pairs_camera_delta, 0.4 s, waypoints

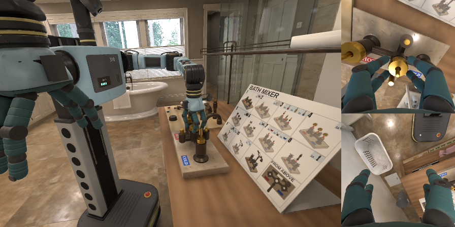R -179 41 243, 7 93 36, 29 -36 89, 112, tips 19 -66 131, 19 66 131, -19 66 131, -19 -66 131. L 101 56 654, 7 93 36, 44 30 -85, 36, tips 18 26 131, 19 -26 131, -19 -26 131, -19 26 131. Base. Camera 416, -7 -93 -36

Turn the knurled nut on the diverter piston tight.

R: position x=+0 y=+0 z=+0 | L: position x=+0 y=+0 z=+0 rotation rx=-3.9 ry=-54.4 rz=-20.9 grip=-1 thumb thumb_x=+0 thumb_y=+0 thumb_z=+0 index index_x=+0 index_y=+0 index_z=+0 middle middle_x=+0 middle_y=+0 middle_z=+0 ring ring_x=+0 ring_y=+0 ring_z=+0 | base forward=+0 left=+0 turn_left=+0.0
